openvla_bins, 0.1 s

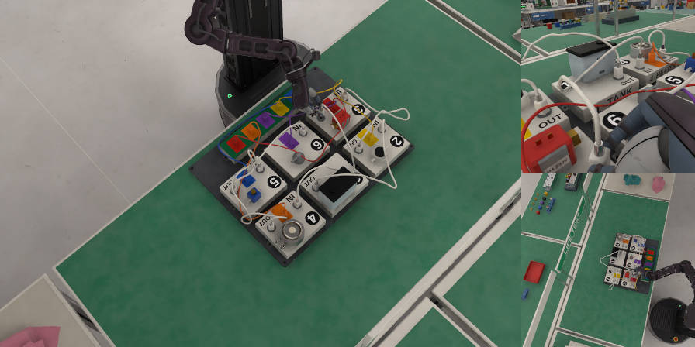R 178 -187 1647, 69 49 54, -30 86 -40, 4, tips 13 28 104, 13 50 105, 5 38 53, -9 36 47, -19 35 43. Base. Camera 1486, -5 -44 -90

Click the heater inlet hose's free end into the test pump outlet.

128 129 130 129 129 127 0 128 128 128 128 128 128 128 128 128 128 128 128 128 128 128 128 128 128
